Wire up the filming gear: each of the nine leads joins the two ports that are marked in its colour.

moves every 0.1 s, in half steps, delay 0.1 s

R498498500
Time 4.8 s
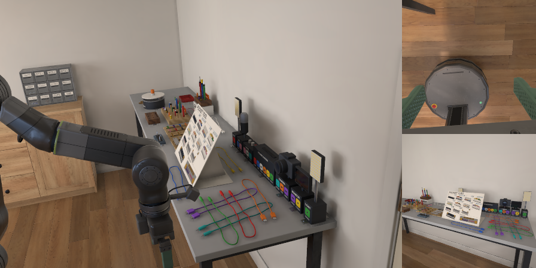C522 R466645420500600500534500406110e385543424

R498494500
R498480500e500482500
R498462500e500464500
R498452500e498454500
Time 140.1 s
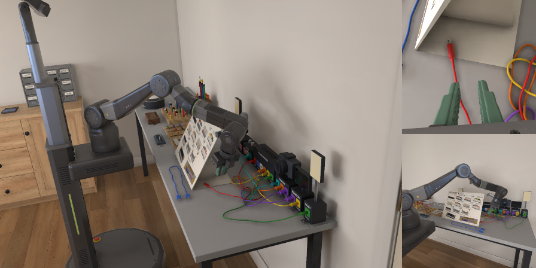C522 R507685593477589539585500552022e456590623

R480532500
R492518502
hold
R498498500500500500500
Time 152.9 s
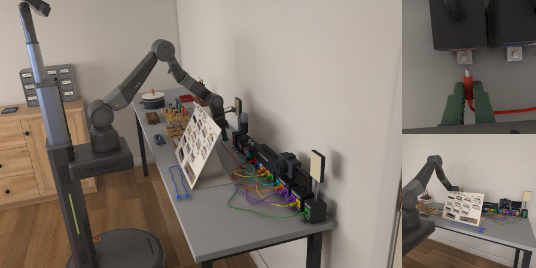C522 R521695708521598506528500404010e449566700

R500504502
hold
hold
hold
R509498502500500498500
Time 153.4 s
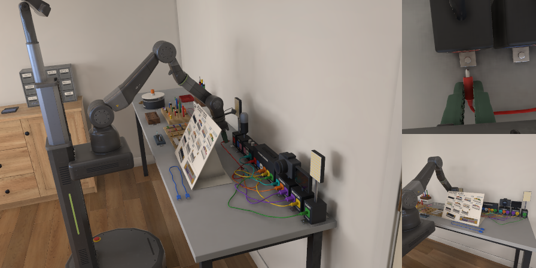C522 R522697709522597506527500404010e450568701

R517498504502500498500
R517498504502500498500
R515496505
R513496503
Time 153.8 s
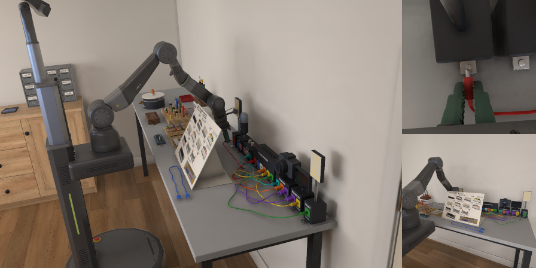C522 R525697709523597506527500404010e451569701

R511498504
R511498504
R511498504
hold
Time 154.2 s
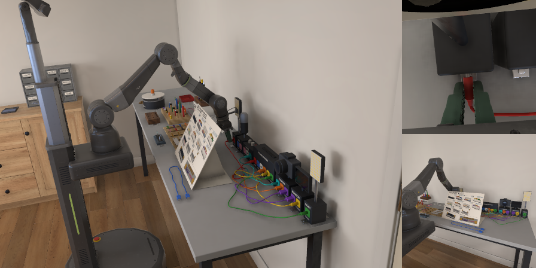C522 R527697710523597506527500404010e452571701

hold
hold
R511498504
R518498506
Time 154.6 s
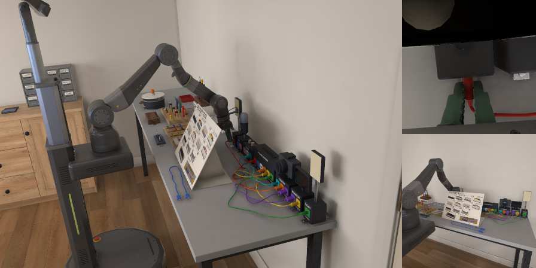C522 R528697710522597506527500404010e453571701

R522498508
R522498508
R522498508
hold
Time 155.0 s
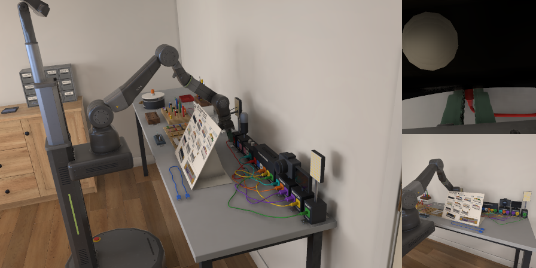C522 R529697711521598506527500404011e454573701

hold
R509498502
R498498500
R494498499
hold
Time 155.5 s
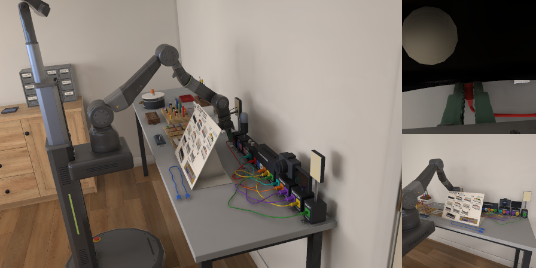C522 R529697711522597506527500404010e453572701

hold
R496496499500500500515
hold
hold
hold
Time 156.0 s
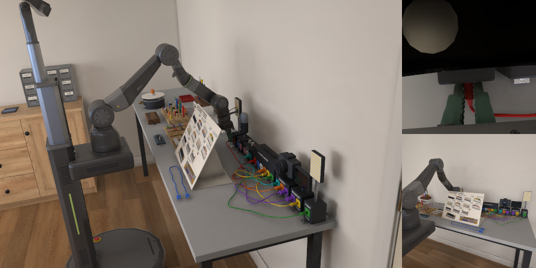C522 R529697711523597506527500404019e453571701

R498496500
R494478499
R488454503500504500500
R477446519500522500500
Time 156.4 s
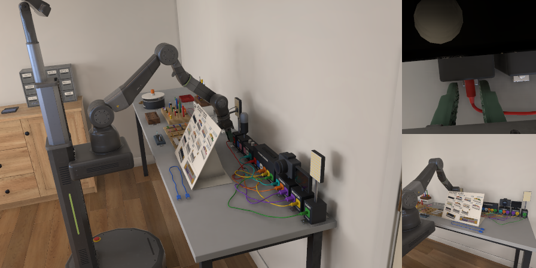C522 R528695711523597506527500404025e452570701

R470452543500542500500
R470466562498554502500
R476478569498560502500
R482486571500564502500
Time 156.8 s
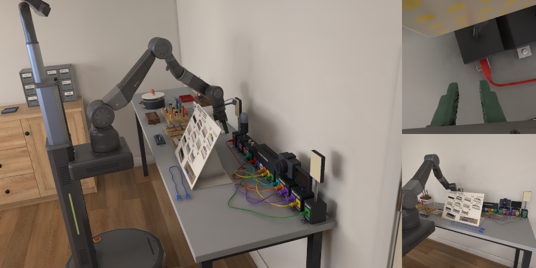C522 R523685719523597500501500400025e445564706

R485492575502566502500
R490496576502568502500
R494500577503568503500
R496504579503570503500
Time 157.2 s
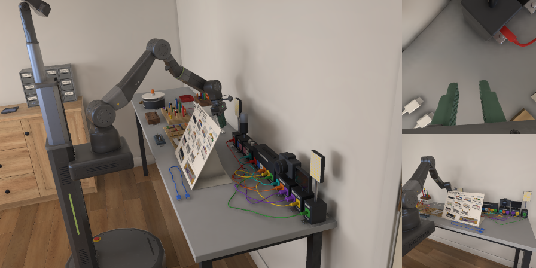C522 R520683735519598490454500411025e442567717

R497508580502570502500
R497514580502568502500
R496520579504566501500
R496526568504560499500
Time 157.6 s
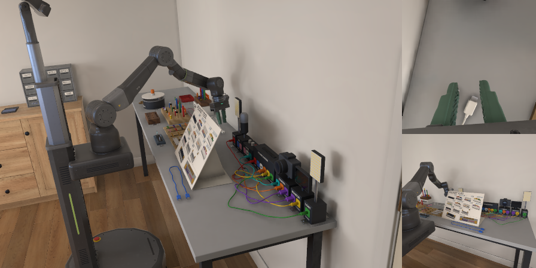C522 R520685752510598483416500446025e443579728

R497528554502548500500
R495528534502532500500
R497526517502518500500
R499514504502508500500
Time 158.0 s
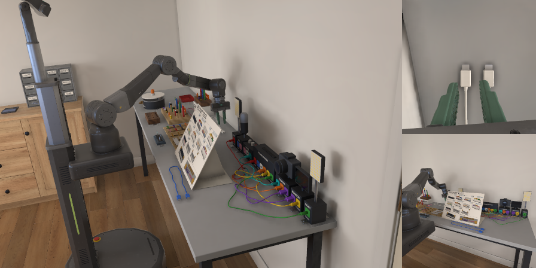C522 R519692765504598482402500479025e445591735

hold
hold
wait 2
R499498496
R499498494
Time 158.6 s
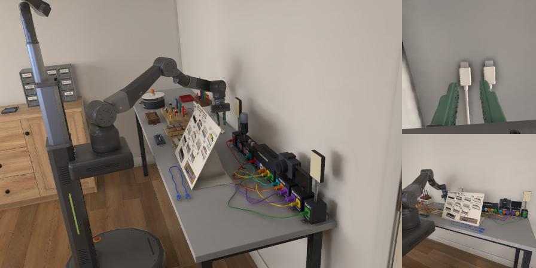C522 R519694766503598483401500483025e446593736

hold
R499496496
hold
R500498498
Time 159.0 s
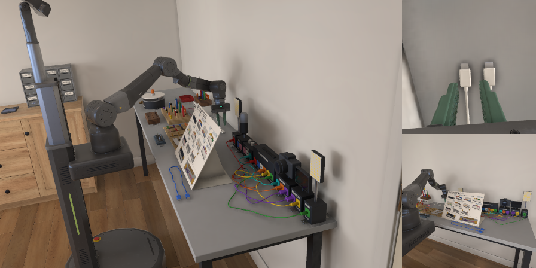C522 R519694765503598483402500483025e446593735

R502508498500502500500
R507526494500506500500
R509538492500508500500
R505542495
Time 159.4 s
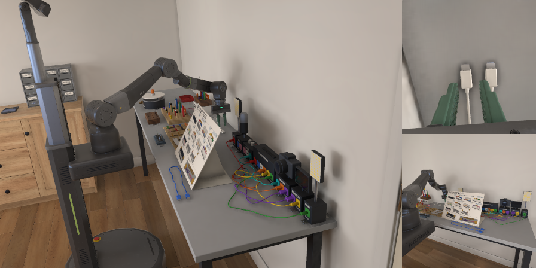C522 R520696765503598483401500485025e447595736

R500536498
R498526498
R498514498
hold
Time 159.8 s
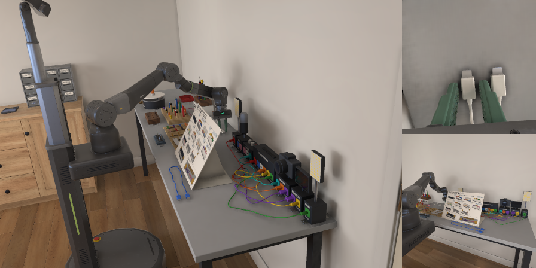C522 R521704764502598482401500487025e448601736

hold
hold
R500498498500500500474
hold
hold
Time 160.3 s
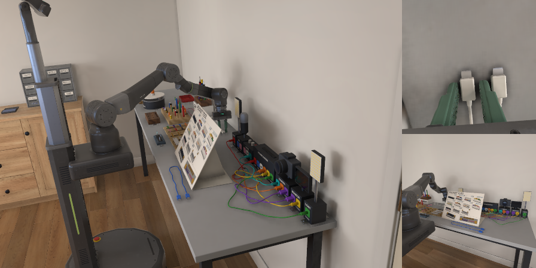C522 R521705764503598482401500487025e449601736

hold
hold
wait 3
R497472497
R492448491
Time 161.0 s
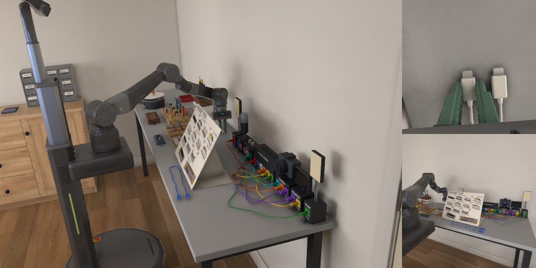C522 R521705764503598482401500487016e449601736

R475432469
R461436443498500500500
R458444419496500501500
R463460404494500499500
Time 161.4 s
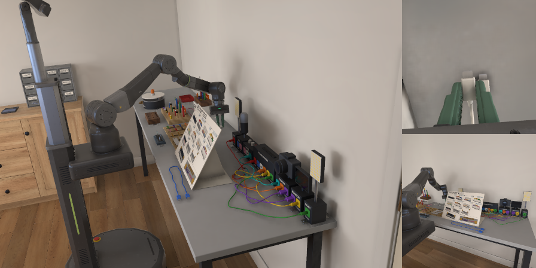C522 R516693758503598482401501487016e445586732

R472472389494500499500
R481480383
R493486379496500501500
R502490377496500499500
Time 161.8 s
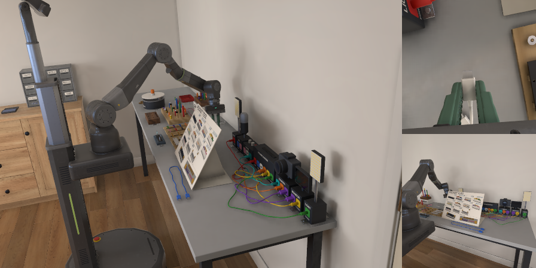C522 R510686736503598479401500486016e442571721

R513494379
R520496381498496500500
R529500387498480500500
R537502396500458500500
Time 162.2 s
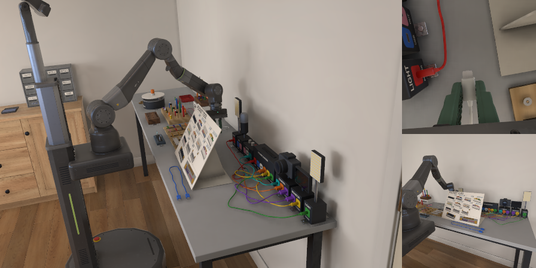C522 R513685710503597477401500485016e445565708

R538504410502442500500
R538504420502434502500
R536504429502430502500
R533506436502428502500
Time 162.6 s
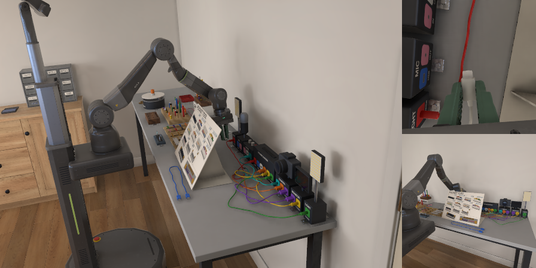C522 R521686690511598481414500449016e449564696

R529506443500430502500
R528506447500430502500
R526508449500430502500
R524510450500432502500
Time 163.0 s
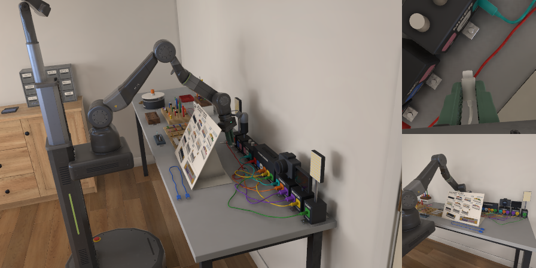C522 R528688677517598490452500413016e452565686

R523512452500432502500
R521512455500432502500
R517514464500436500500
R511518475500446500500
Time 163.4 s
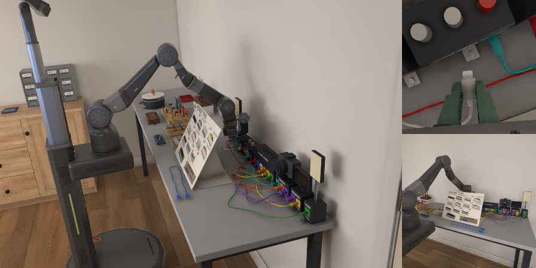C522 R533691666518598500500500400016e456569677

R508522488498468500500
R506524499498486500500
R503514503
hold
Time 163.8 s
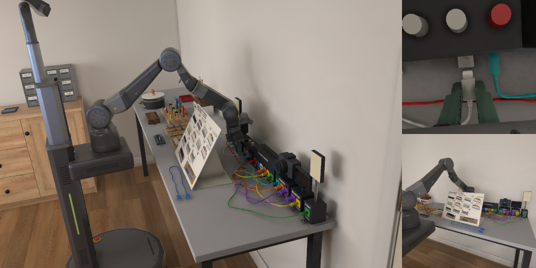C522 R536696663517599504526500404016e460574674

hold
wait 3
R497498503
hold
hold
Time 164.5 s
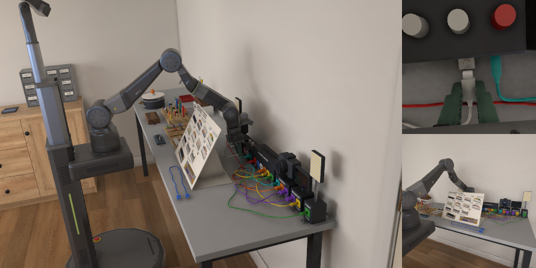C522 R536696663517598504527499404016e460574674

hold
R507498503501500494500
R515500505500500490500
R513500505
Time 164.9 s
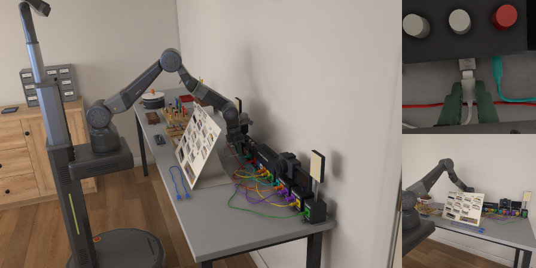C522 R536696663519598504527499404016e460574674

R511498506
R511496506
R511498504
R513498503
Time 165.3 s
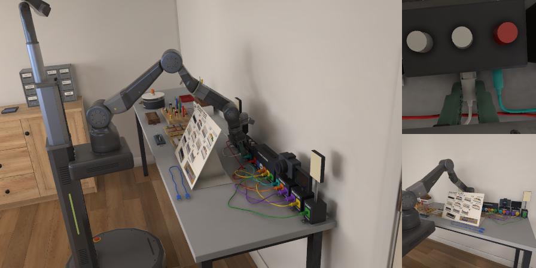C522 R540697664521598504526498404016e461575675

R513496505
hold
hold
hold
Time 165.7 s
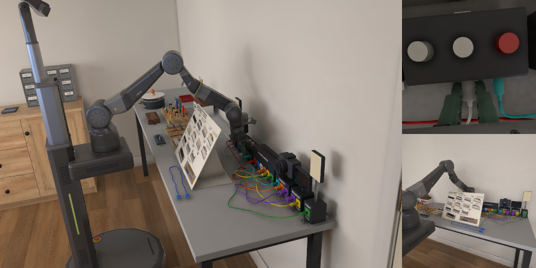C522 R541697665520598504526498404016e462577675

R513498503
R520498506
R524498507
R524498507
hold
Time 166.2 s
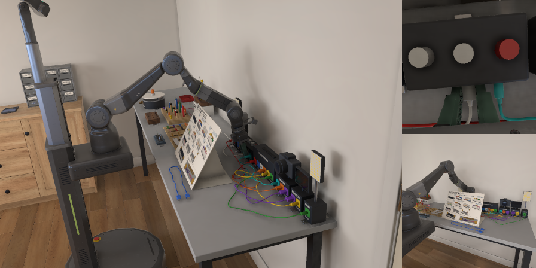C522 R542697665519598504527498404016e463579675

R524498507
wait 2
R511498502
R498498500
R496496499501500494500
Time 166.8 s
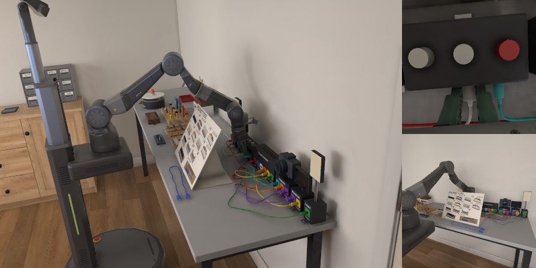C522 R542697665519598504527498404016e463579675

hold
R496496501
hold
R496496501500500500522
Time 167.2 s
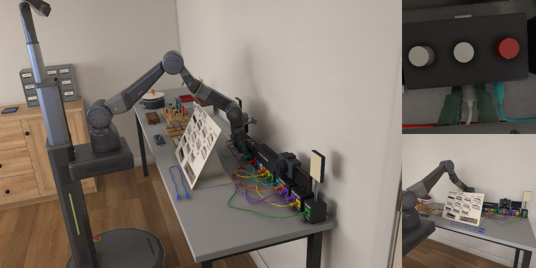C522 R542697665521598504527498404016e462577675

hold
hold
hold
R498494500
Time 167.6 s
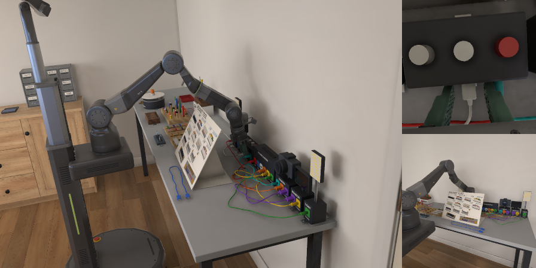C522 R542696665521598504527498404038e462577675

R494474501
R487450505500506498500
R467444526500526498500
R450452552500548500500
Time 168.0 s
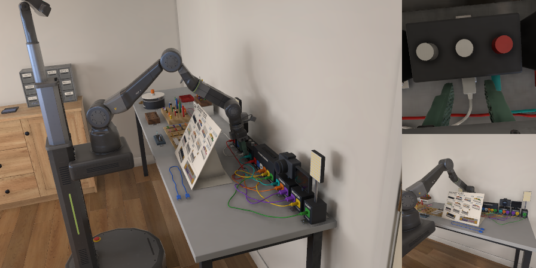C522 R541691665521598503525498403038e459573675

R443468569500558502500
R443482578500558502500
R443490580502560502500
R444492582502560500500
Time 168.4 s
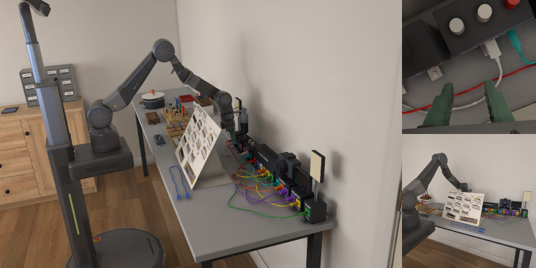C522 R530684679521598495487498401038e451563685

R446494583500562500500
R449496587500564502500
R449498587502564502500
R447500587502566500500
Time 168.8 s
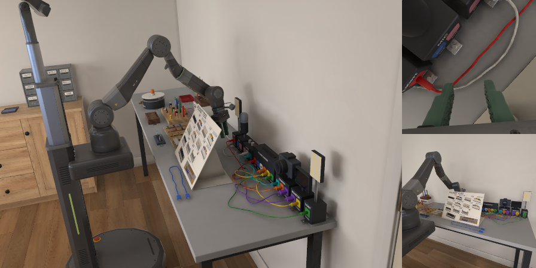C522 R519683697516598487444498417038e445560698

R447500589502566500500
R450502592502568500500
R453502594502568502500
R451504594502568502500
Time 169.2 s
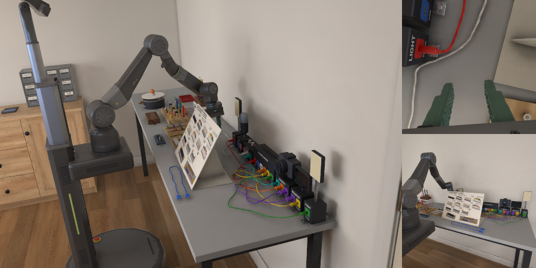C522 R508683716509598482412499453038e440561710

R451506596504568499500
R453508598502568500500
R455512597502566500500
R457518597502564500500
